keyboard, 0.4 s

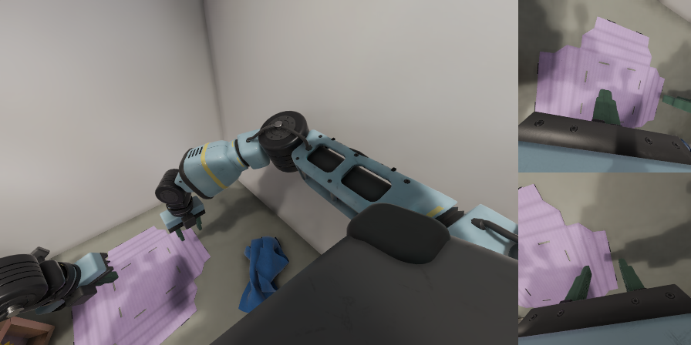R -229 526 311, -4 100 -2, 74 5 67, 50. L -386 501 164, 1 93 37, 74 -25 62, 0. Base. Camera 582, 0 65 76, 100 0 0

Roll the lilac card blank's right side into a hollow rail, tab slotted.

L> d1 f28 w1 i1
